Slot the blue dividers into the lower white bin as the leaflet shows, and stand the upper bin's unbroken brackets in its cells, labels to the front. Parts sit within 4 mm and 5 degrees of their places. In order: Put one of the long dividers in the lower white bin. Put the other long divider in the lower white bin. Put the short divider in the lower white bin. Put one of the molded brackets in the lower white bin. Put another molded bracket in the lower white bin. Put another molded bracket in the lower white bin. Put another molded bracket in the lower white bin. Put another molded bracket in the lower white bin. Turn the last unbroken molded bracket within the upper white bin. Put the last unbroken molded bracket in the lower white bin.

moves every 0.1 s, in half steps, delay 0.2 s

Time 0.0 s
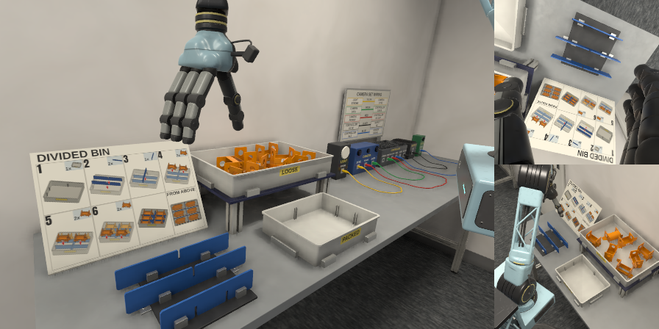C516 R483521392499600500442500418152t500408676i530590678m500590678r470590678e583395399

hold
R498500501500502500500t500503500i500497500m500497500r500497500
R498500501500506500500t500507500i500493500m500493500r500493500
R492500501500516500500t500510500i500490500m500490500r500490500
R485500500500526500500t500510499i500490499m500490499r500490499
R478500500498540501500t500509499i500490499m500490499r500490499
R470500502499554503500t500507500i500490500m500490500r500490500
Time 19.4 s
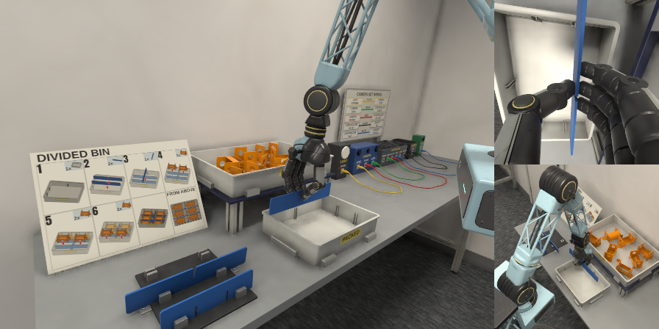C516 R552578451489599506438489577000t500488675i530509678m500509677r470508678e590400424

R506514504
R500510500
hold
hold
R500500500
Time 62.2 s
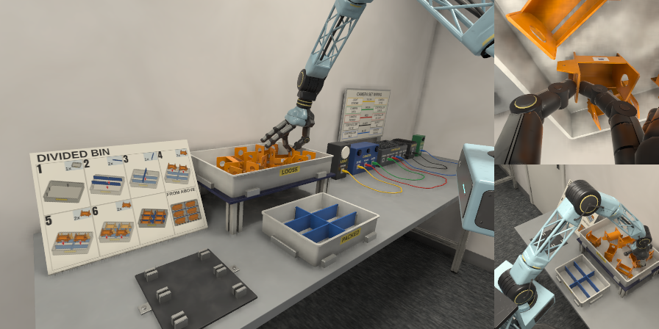C516 R551563534485598515404489475000t500489676i530620661m500510678r470620661e587415445

Ri500492506r500492506
Ri500492505r500492506
R500494500i500492505r500492505
R499484498i500492505r500495503
R500458496i500492505
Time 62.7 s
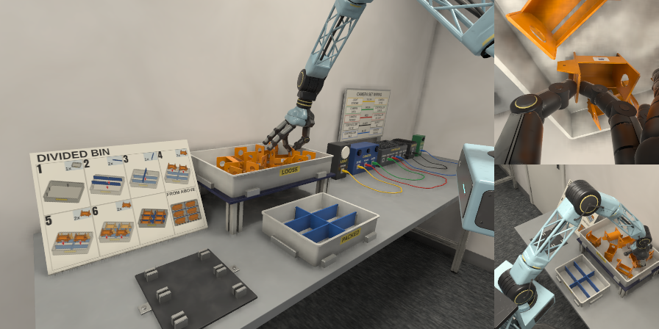C516 R551562534485598515404489475000t500490676i530606670m500510678r470607671e587415445

R500434489500498500500i500492504r500496502
R497412467500494500500e517450443
R495408437498490501500i500496502r500495503e524438424
R493422401499486503500i500497501r500496502
R491444376499482503500
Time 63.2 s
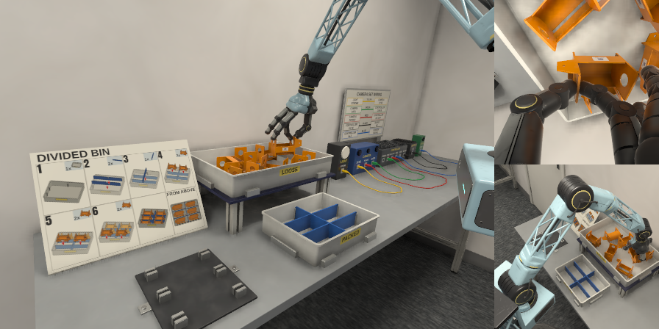C516 R550544527484598514405488471000t500490676i530597675m500510678r470602673e592404433

R488468364498478501500
R486488360498478501500i500498501r500498501
R488500359496478502500
R488506359496478502500
R489522361496478502500
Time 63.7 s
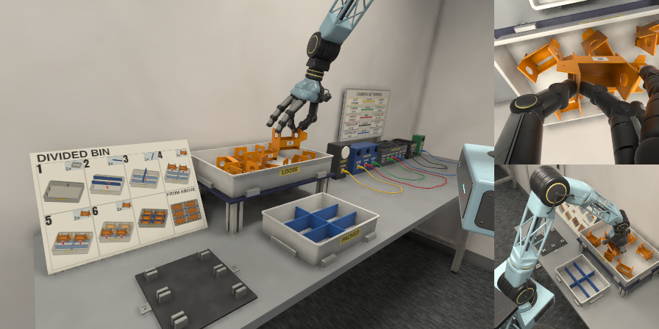C516 R547537488479597511413486452000t500490676i530596675m500510678r470598675e604390412

R488542364496480502500
R490568385496482502500e488502492
R492588410496486502500
R494600444498490501500
R498598475
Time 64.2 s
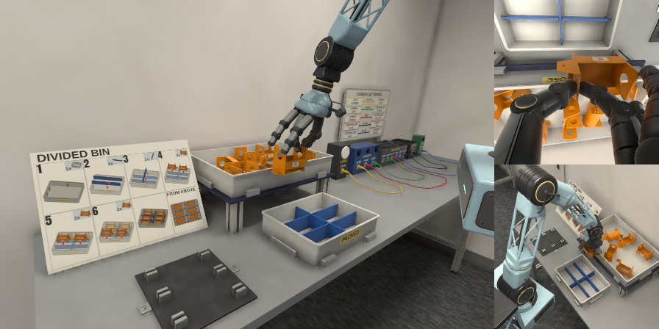C516 R545551459477597506422485440000t500490676i530596675m500510678r470598675e604388406

R501590493
R502576499498500501500
R500550500
R500524500
R502508499
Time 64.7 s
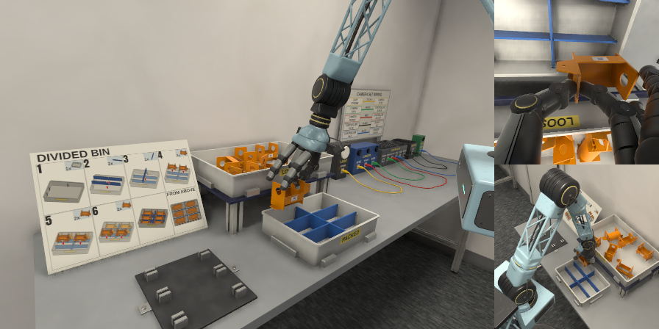C516 R544572455477597505423485438000t500490676i530596675m500510678r470598675e596399426

hold
hold
hold
R501500502
R502502504501502497500
R502508504503504497500
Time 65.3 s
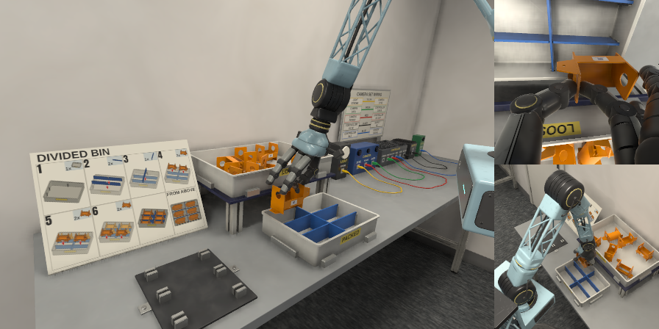C516 R545573455477597505423485438000t500490676i530596675m500510678r470598675e596399428

R500520500503502497500
R501538502
R501554502
R501562502
R499560498
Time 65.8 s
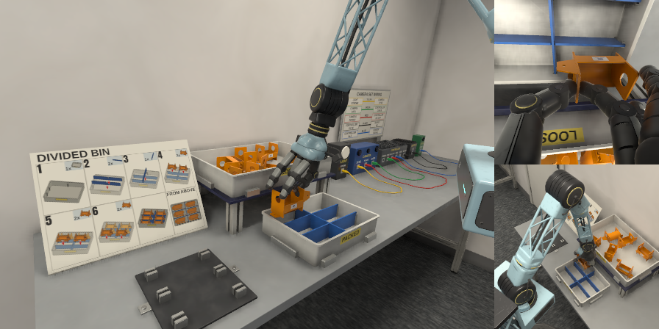C516 R545580456479598507422487439000t500490676i530596675m500510678r470598675e591405433

R499546498
R500530500
R500516500
R502508499
hold
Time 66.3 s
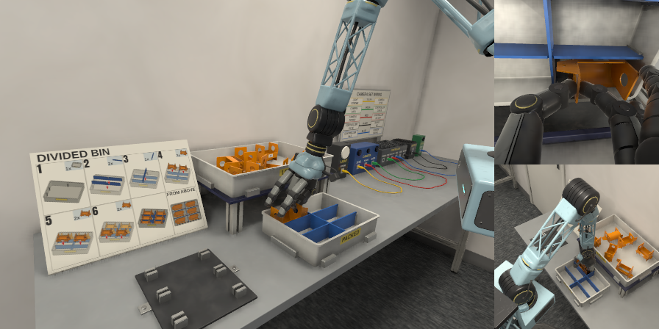C516 R545592456479598507422487439000t500490676i530596675m500510678r470598675e589414444

hold
hold
Rt500510495m500484492r500499500
R500500500t500504499i500499500m500494498
Rt500499500i500499500m500501500r500501500
Ri500500501r500501500
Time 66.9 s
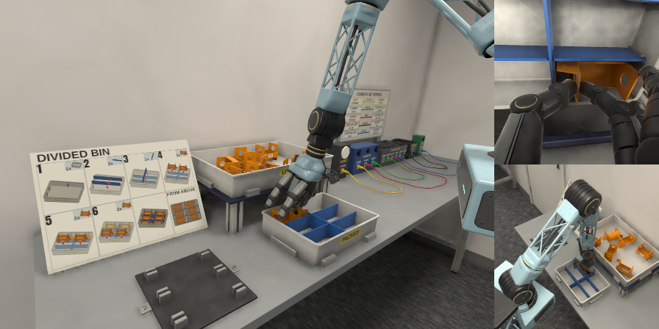C516 R545593456479597507422487439000t500489676i530597675m500510678r470597676e590414445

Rt500499500i500500501
Ri500499500m500500499
Rt500497500i500499500m500503500
Rt500492500i500506497m500507500r500509495
R500496500t500487499i500514493m500510500r500515491
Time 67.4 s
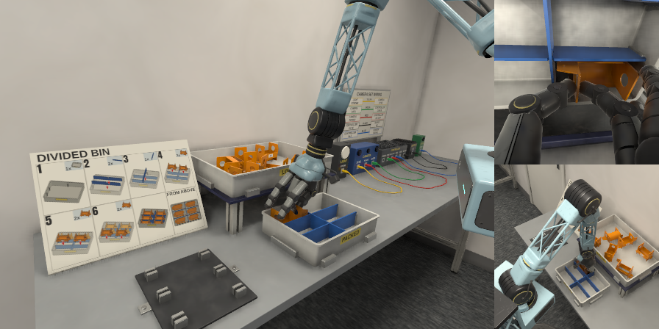C516 R545593456479597507422487439002t500487676i530597675m500512678r470598675e589414445

R500488500t500487499i500520488m500511500r500519487
R500468500t500488500i500519486m500511500r500517488
R500444500t500491500i500513489m500509500r500512491
R496422500i500508493m500505500r500507494
R488410498t500497500r500503497
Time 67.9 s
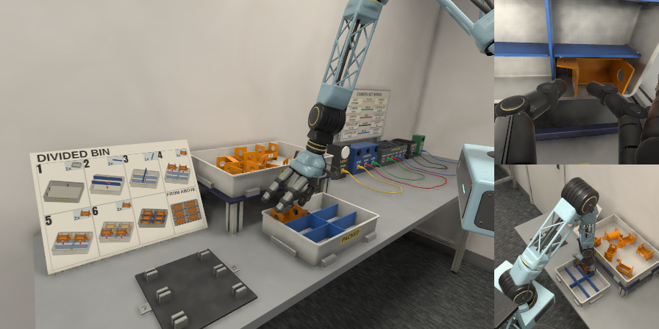C516 R545586456479597507422487439033t500471676i530620661m500527678r470621660e591408438

R468410501499496498500r500502498
R448416500499494498500i500501499r500505496e494460409
R420418501499490498500e498472434
R392414502501486497500r500503497e493482449
R373422502501484497500e475496461
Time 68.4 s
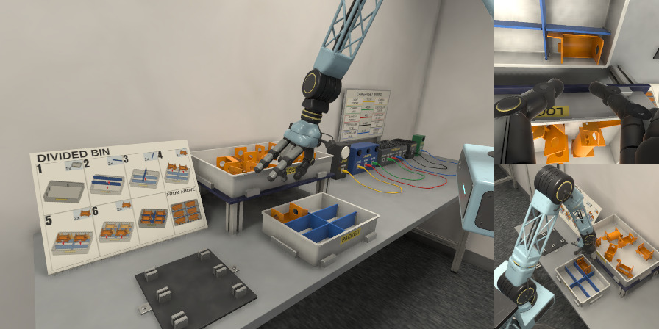C516 R531560456478598505425487435038t500468676i530624657m500529678r470625657e593395415

R366442501502482499500e457510475
R374466501500484500500
R390484501500486500500
R418496500501490502500
R452500501501494502500
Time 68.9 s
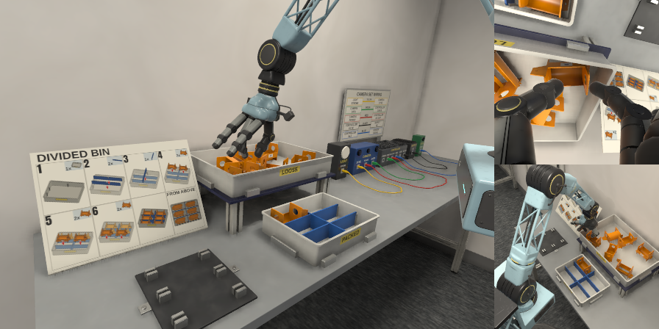C516 R501549455479598503435488425038t500468676i530624657m500529678r470625657e582398410

R480500500
hold
hold
hold
hold
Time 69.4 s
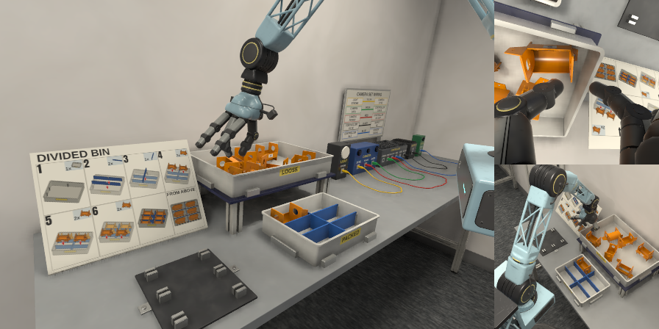C516 R494549455479598502437488423038t500468676i530624657m500529678r470625657e579400410

hold
R500502500t500503500m500497500
R500508500t500505500m500495500
R501518502
R501530502t500505500m500495500
R501538502t500505500m500495500
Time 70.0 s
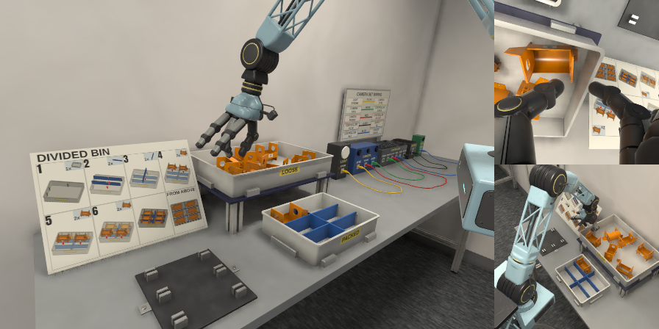C516 R494551456479598502437488423030t500472676i530624657m500525678r470625657e578401411

R501542502m500495500
R500540500t500504500m500495500
R500532500t500504500m500495500
R500522500t500504500m500495500
R500510500t500504500m500495500
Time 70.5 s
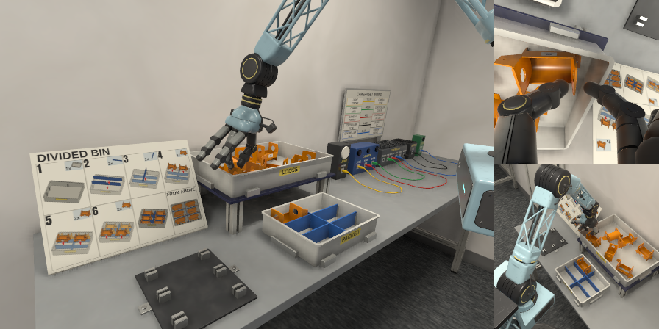C516 R494560456479598502437488423019t500477676i530624657m500519678r470625657e573406415

Rt500504500m500495500
Rt500504500m500495500
Rt500504500m500495500
Rt500504500m500495500
Rt500504500m500495500
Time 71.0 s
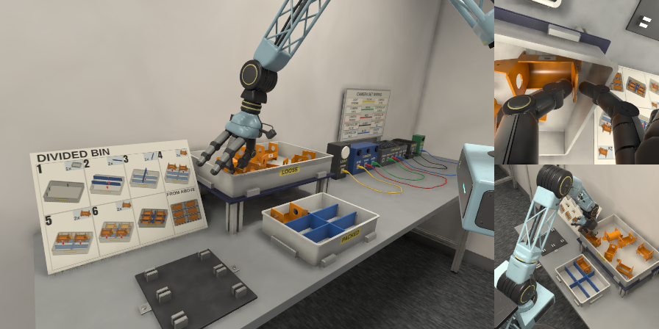C516 R494562456479598502437488423004t500483676i530624657m500511678r470625657e573407416

Rt500504500m500497500
Rt500502499i500499501m500495498r500499501
Rt500507496i500495504m500487493r500493506
Rt500512494i500493506m500479489
Rt500513494i500492506r500492506
Ri500492506m500480490r500492506
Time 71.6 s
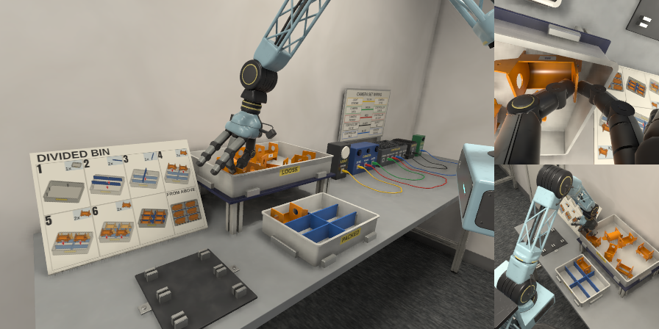C516 R494562456479598502437488423000t500486675i530622659m500507678r470622660e573407416

R500494500i500492506r500492506
R500482500i500492505r500492505
R500456500i500492505r500492505
R503432501i500492505r500492505
R519414503500502500500i500492505r500492505
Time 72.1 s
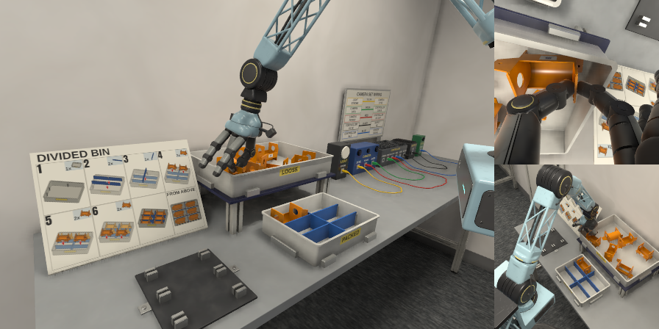C516 R494558456478598502437488423000t500486675i530608669m500507677r470608669e575404414

R540408507500504500500i500492504r500492505e561452459
R576422511501508497500i500491504r500493503
R610446514501510497500
R630472519501512497500
R639494521501514497500i500498501r500498501
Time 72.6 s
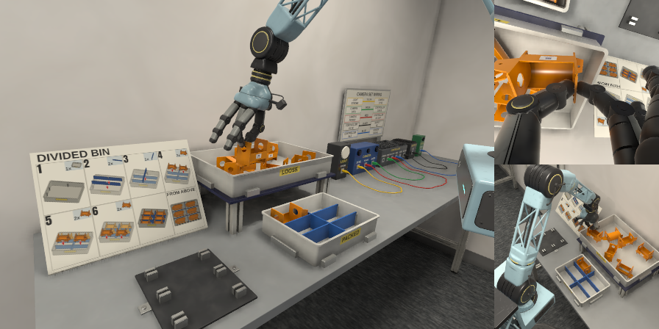C516 R506539458479598504434489426000t500486675i530597675m500507677r470597675e593392405

R640518519501516497500
R638540517501514497500
R627566518500512496500
R608588515500510496500
R573600508501508497500
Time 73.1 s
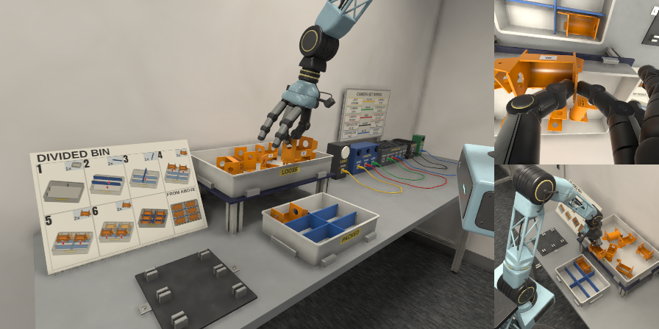C516 R543542463480598508425490435000t500486675i530594676m500507677r470595676e607387405

R541602504
R518592501499502498500
R504578500
R499552498
R499526498
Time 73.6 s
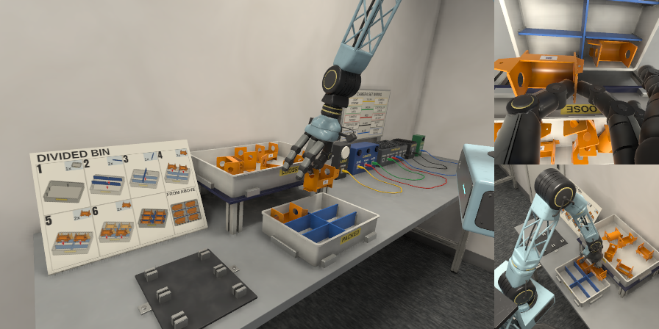C516 R557568465482598509421491439000t500486675i530594676m500507677r470595676e601396426

R502508499
hold
hold
hold
R500502500502500499500
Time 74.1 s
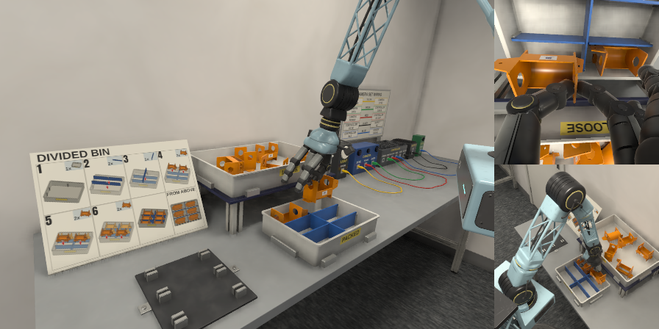C516 R557574465482598509421491439000t500486675i530594676m500507677r470595676e600399429

R500510500
R499522498
R500536500502498499500
R502548499
R500554500
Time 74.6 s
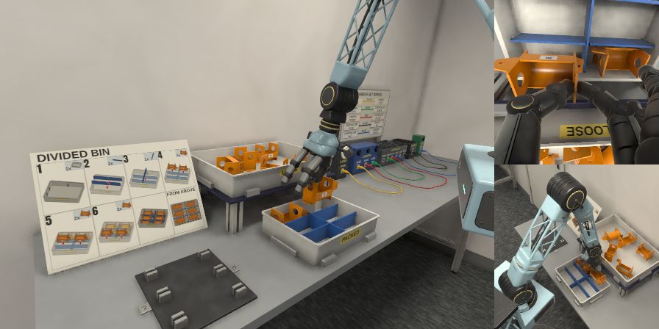C516 R557577465483598510421492439000t500486675i530594676m500507677r470595676e597402432

R500554500
R500548500
R502534499
R500522500
R500510500
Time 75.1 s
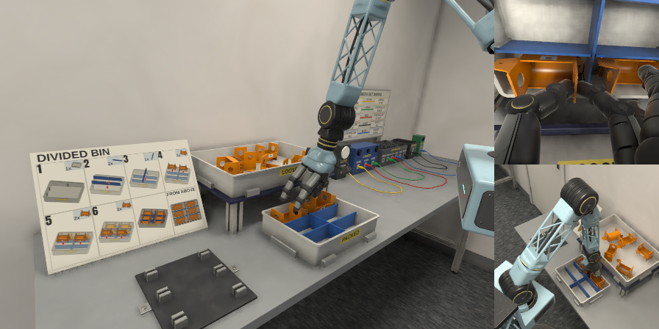C516 R557591465483598510422493438000t500486675i530594676m500507677r470595676e593412444

R500504500
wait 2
R500500500
hold
Rt500510496m500485493
Rt500503499m500495498
Rt500499500m500501500
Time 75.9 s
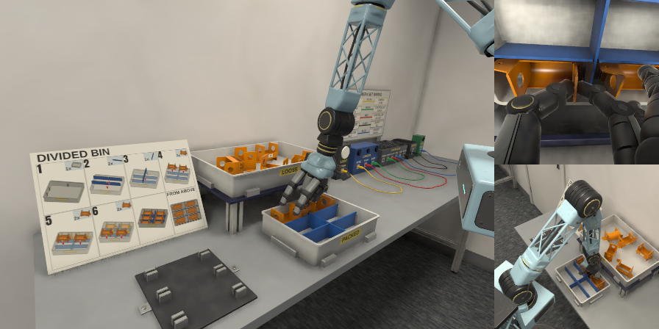C516 R557593465483598510422493438000t500485675i530594676m500509678r470595676e592413445

hold
Rt500499500
Rt500499500m500500499
Rt500497500i500502499m500503500r500502499
Rt500492500i500511495m500510500r500511494
Rt500489500i500516491m500514500r500517491
R500496500t500488500i500520488m500514500r500517490
R500490500t500488500i500519488m500512500r500516489
R500468500i500514490r500513490
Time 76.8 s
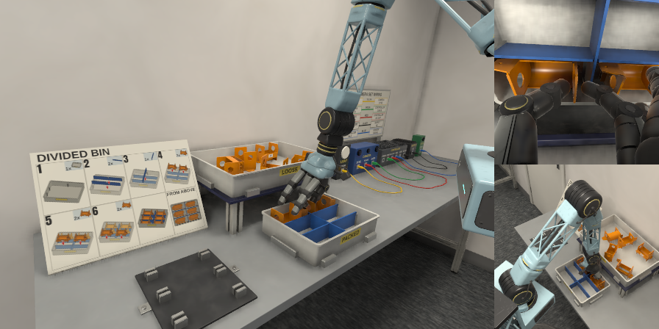C516 R557592465483598510422493438027t500473676i530613666m500523677r470612667e592413445

R500444500t500496500i500508494r500510492
R499422498i500504497
R499410498t500501500
R495404504499496498500r500502499e523438406
R488402512497490497500e521448411
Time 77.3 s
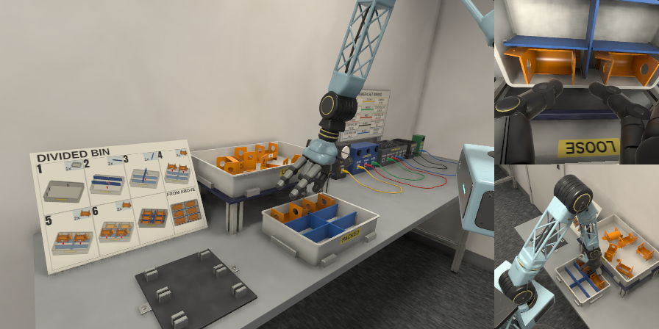C516 R557576465483598510422493438038t500468676i530624657m500529678r470623658e598400431

R464404533494474496500i500501499e516466441
R441410555490454491500
R420432573488438488500
R409454582487430486500r500502498
R406474586488428483500i500502498
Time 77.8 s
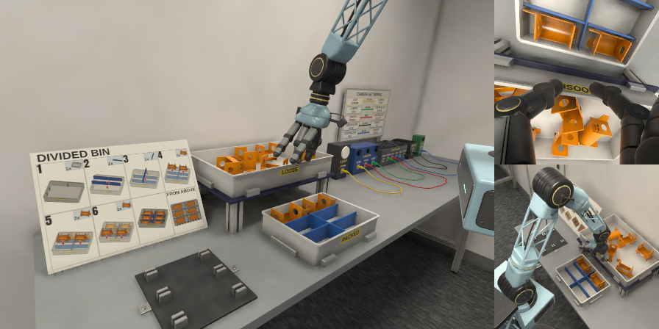C516 R546552475487599500445492417037t500468676i530623658m500529678r470623658e601394420

R404490586492426482500
R402502581495426483500
R402504581497428484500e417588561
R407504578499430483500
R414504569502436484500
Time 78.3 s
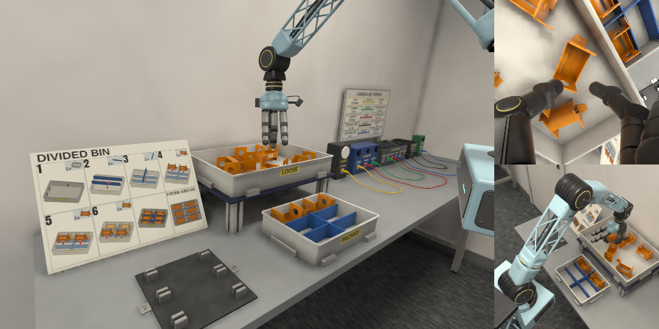C516 R521548496507599490509489401037t500468676i530623659m500529678r470623659e584413439

R432506555503450488500
R459504532504470494500
R482502514504486498500
R493502505504494500500
hold
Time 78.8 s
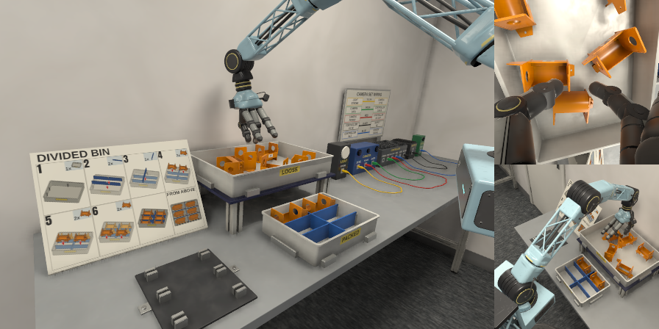C516 R506548508520598496544488411037t500468676i530623659m500529678r470623659e571428445

hold
R501500502500500500500
hold
hold
R500502500t500503500i500502498m500498500r500502498
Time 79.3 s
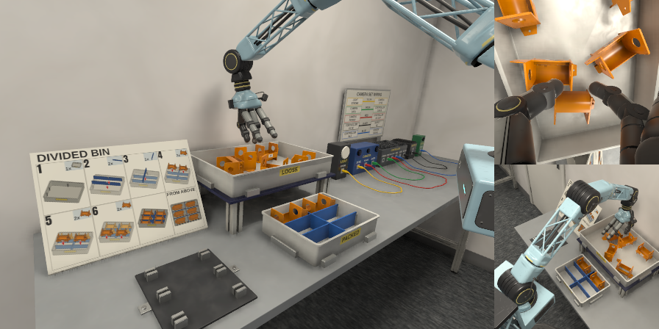C516 R506549509520598497545489412037t500468676i530623659m500529678r470623659e571428445

R502506499t500504500m500496500
R500518500t500504500
R501530502t500504500m500496500
R501540502502502499500t500504500m500496500
R503542501t500504500
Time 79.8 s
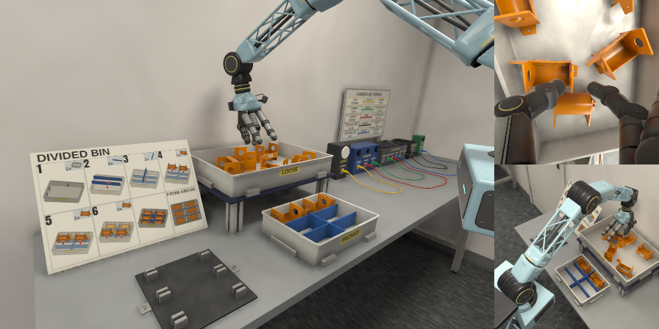C516 R506553509520598497545489411028t500473676i530622660m500524677r470622659e570430446

R500540500t500504500m500496500
R500534500t500504500
R500522500t500504500m500496500
R502510499t500504500m500496500
R500504500t500504500
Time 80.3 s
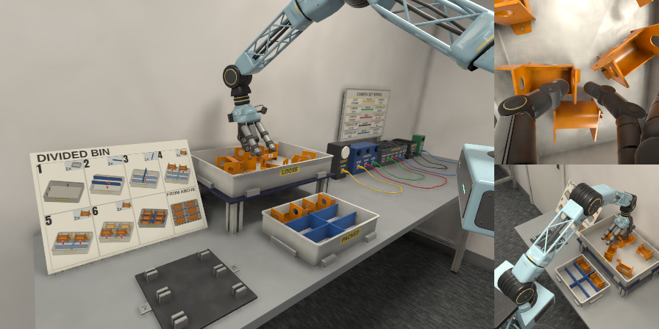C516 R506562509520598498544489411019t500478675i530622660m500520677r470622659e568434448

R500500500t500504500m500496500
Rt500504500m500496500
Rt500504500
Rt500504500m500496500
Rt500504500m500496500
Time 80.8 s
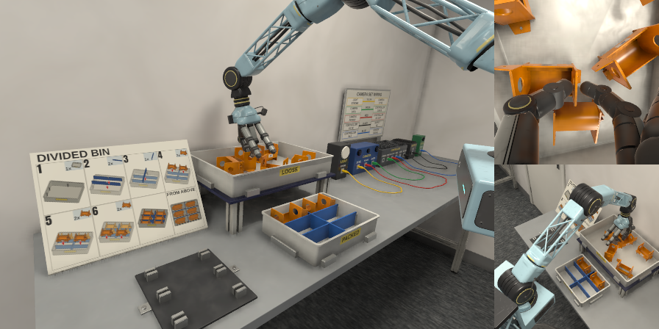C516 R506562509520598498544489411007t500484675i530622660m500514678r470622659e568434448

Rt500504500
Rt500504500m500496500
Rt500499500m500501500
Rt500504498i500501499m500493497r500501499
Rt500509496i500498502m500485493r500498502
R500496500t500513494i500494505m500479490r500494505
R500486500i500492506m500481491r500492506
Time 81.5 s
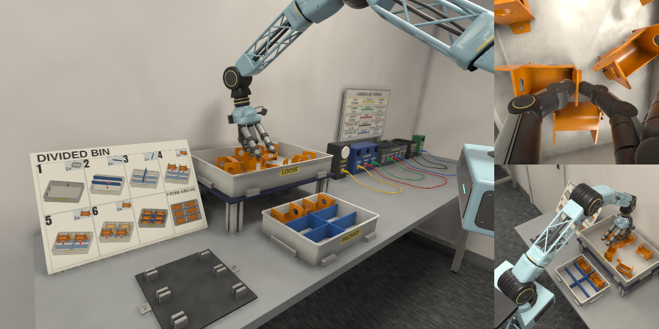C516 R506562509520598498544489411000t500488675i530620661m500509677r470620661e568434448

R500464500t500513494i500491506m500481491r500492506
R502442499i500493505r500494504
R508420492500506500500i500492505r500498501
R519412483500512500500i500492505
R540420461500526500500e535432455
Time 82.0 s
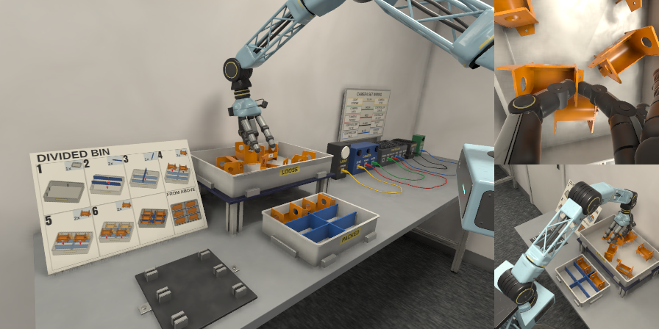C516 R507551509520598498543489410000t500488675i530609669m500509677r470606672e571428445

R564436440500542500500i500494503r500504497
R580458423502554499500
R592478415502560499500i500496502
R595494412500562500500i500495502r500505497
R596500409499562498500
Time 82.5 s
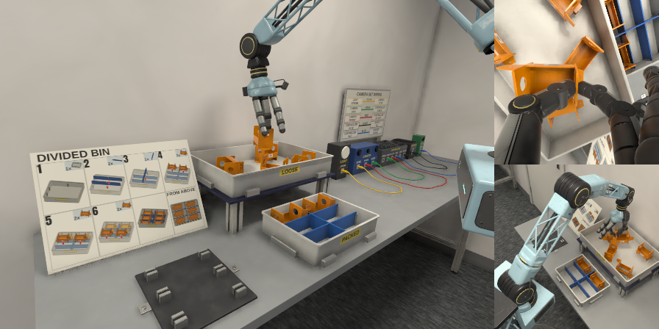C516 R524536492517598492505491400000t500488675i530600674m500509677r470602674e584407431

R596504409499562498500
R596510409499562498500i500498501
R596530409499562498500
R594554410499562498500e531472461
R586576416499556498500e513488479
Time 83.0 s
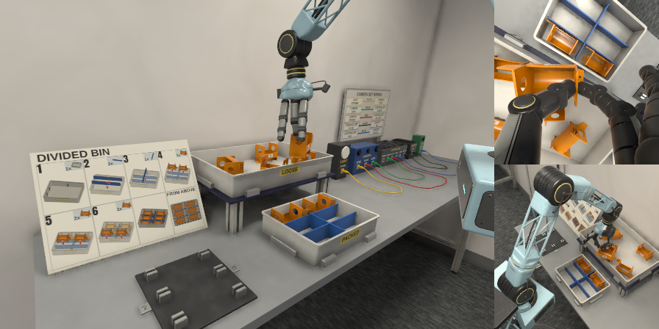C516 R550540468510598485449492414000t500488675i530595676m500509677r470607671e599393416

R576588429499548498500
R555592451499534498500
R531592471499520498500
R512582488
R503568497
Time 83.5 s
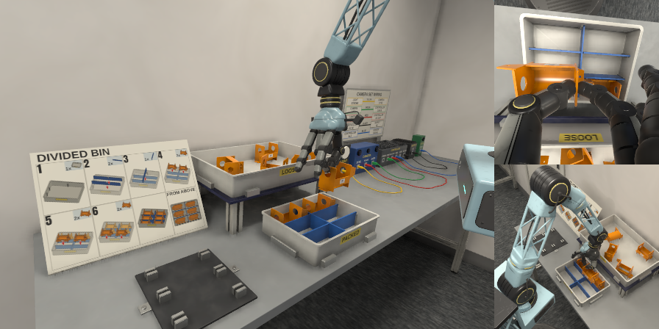C516 R567563452504598482420493441000t500488675i530595676m500509677r470607671e597395418

R502542499
R502520499
R500506500
hold
hold
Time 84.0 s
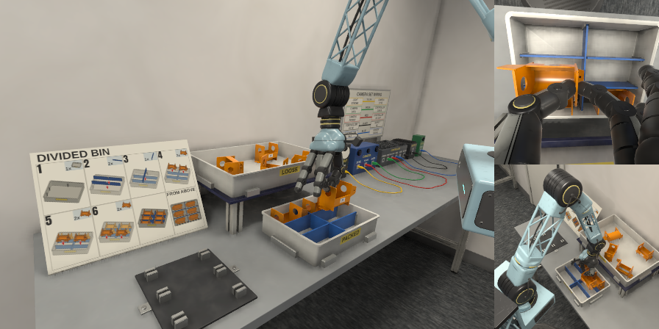C516 R568574451505598482420493441000t500488675i530595676m500509677r470607671e592400426

hold
R502502499
R500510500501502497500
R500522500
R500536500503502497500
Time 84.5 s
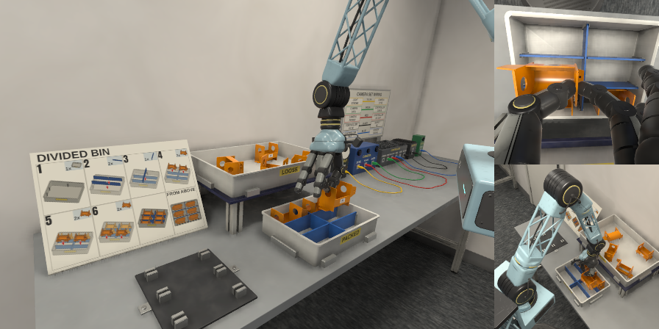C516 R568575451505598482419494441000t500488675i530595676m500509677r470607671e591401426

R502548499
R502554499
R500552500e471538534
R500546500e473534529
R499534498
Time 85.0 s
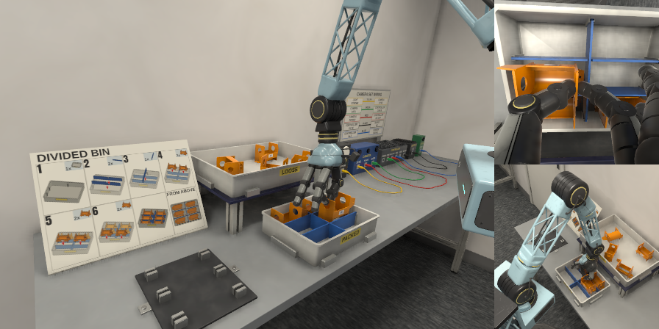C516 R568587451506598483419495442000t500488675i530595676m500509677r470607671e583409434

R500522500
R500512500
hold
hold
R501500502
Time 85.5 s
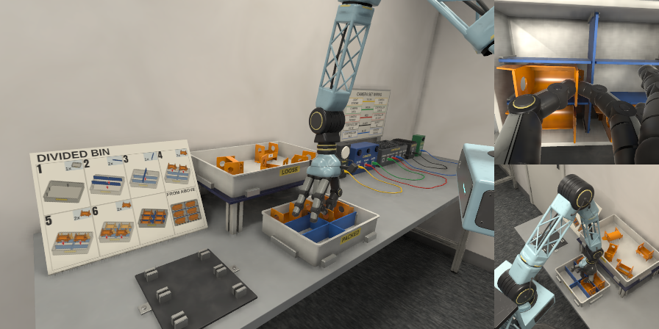C516 R568593451506598483419495442000t500488675i530595676m500509677r470607671e581414438

hold
R500500500
Rt500510496m500486494
Rt500503499m500495498
Rt500499500m500501500
hold
Rt500499500
Rm500501500
Rt500497500m500503500
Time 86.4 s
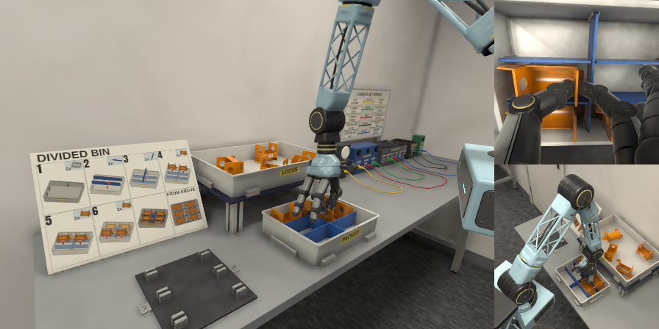C516 R568593451506598484419495442001t500486675i530595676m500511677r470607671e581414438

Rt500492500i500510495m500508500r500506496
Rt500488500i500518490m500511500r500507495
R500498500t500487500i500519489m500512501r500513490
R500490500t500488500i500516489m500512501
R500472500i500513490r500509493
R498450501
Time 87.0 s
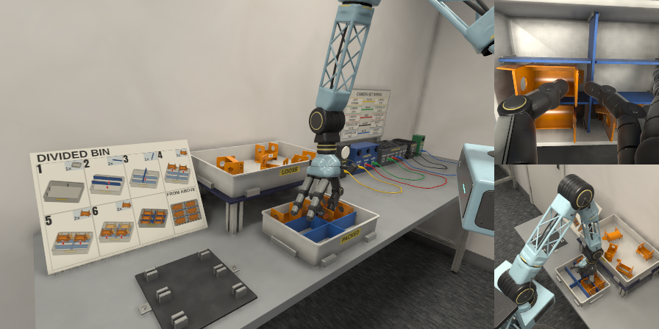C516 R568592451506598484419495442028t500473676i530615665m500525678r470618663e581413437

R493428505500504500500i500506495r500505496
R485414515500510500500
R465406536502524504500
R442404557504538505500r500502498
R421406575506550504500e509474455
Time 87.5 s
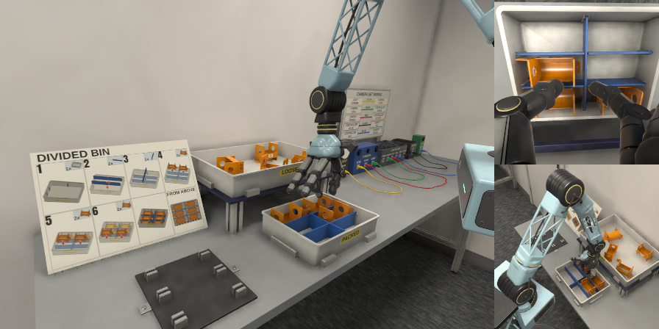C516 R564573455503599484414495449038t500468676i530624658m500529678r470623659e590401425

R408410585507556506500e494486461
R405424588509560505500
R406442590510560504500
R404468591510560504500
R405488588510558504500
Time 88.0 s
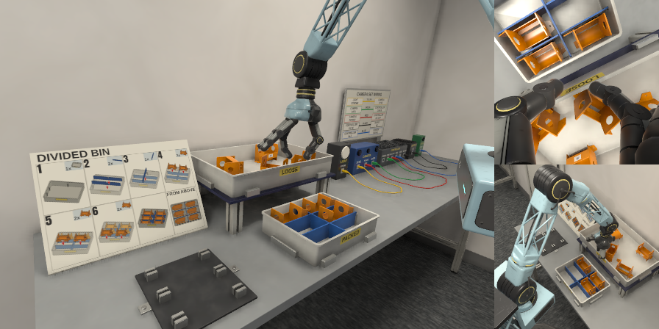C516 R540550477492599493400492498038t500468676i530624657m500529678r470623659e588398416

R414498580512552502500
R430500565512544502500
R454502539508528503500
R476502521505514502500
hold
